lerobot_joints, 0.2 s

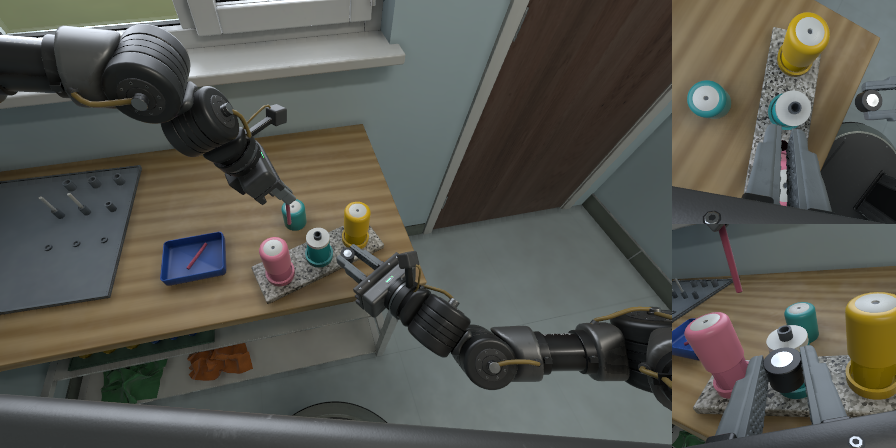R joints 38 33 -101 120 41 -32 -150, 444 -1 137, 68 69 -23, 71 -70 0, 27. L joints 101 35 -107 117 -51 -5 111, 510 121 236, 20 -40 -89, -87 -50 3, 7. Torso joints 785. Base. Camera 123 4 691, 58 4 -81, 6 -100 0
{"right_j1.pos": 38.3, "right_j2.pos": 32.5, "right_j3.pos": -100.9, "right_j4.pos": 120.0, "right_j5.pos": 41.0, "right_j6.pos": -32.0, "right_j7.pos": -150.1, "right_grip.pos": 24, "left_j1.pos": 101.0, "left_j2.pos": 35.4, "left_j3.pos": -106.7, "left_j4.pos": 117.5, "left_j5.pos": -51.4, "left_j6.pos": -4.9, "left_j7.pos": 111.1, "left_grip.pos": 6, "t1.pos": 784.6, "forward.pos": 0.0, "left.pos": 0.0, "turn_left.pos": 0.0}

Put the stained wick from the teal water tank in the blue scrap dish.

{"right_j1.pos": 38.4, "right_j2.pos": 32.5, "right_j3.pos": -100.9, "right_j4.pos": 119.9, "right_j5.pos": 40.9, "right_j6.pos": -32.0, "right_j7.pos": -149.9, "right_grip.pos": 0, "left_j1.pos": 102.6, "left_j2.pos": 39.2, "left_j3.pos": -108.8, "left_j4.pos": 117.7, "left_j5.pos": -55.6, "left_j6.pos": -3.2, "left_j7.pos": 116.1, "left_grip.pos": 4, "t1.pos": 784.6, "forward.pos": 0.0, "left.pos": 0.0, "turn_left.pos": 0.0}
